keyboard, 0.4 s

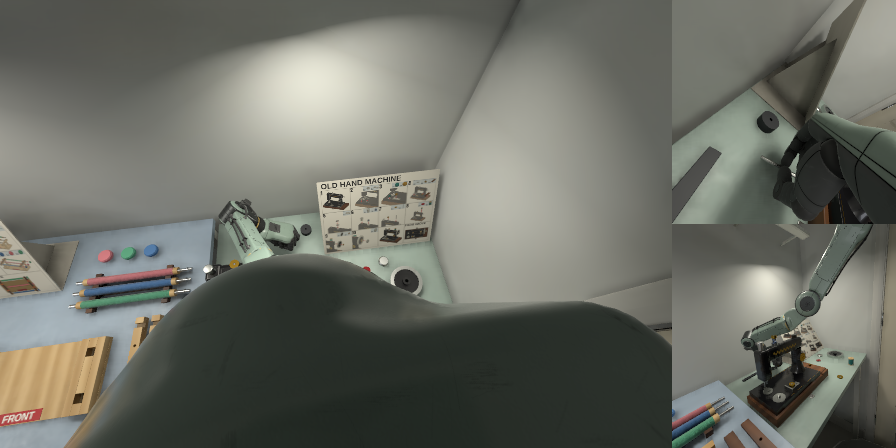R -191 959 414, 4 99 -14, 100 -3 7, 0, tips 22 46 128, 25 65 131, 8 53 81, -13 50 72. Base. Camera 982, 0 89 47, 100 0 0

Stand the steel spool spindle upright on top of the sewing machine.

> a2 r39 s2 k2 q5 j4 thumb 0 1 0 index 0 -2 -1 middle 0 0 -2 ring 0 1 -2
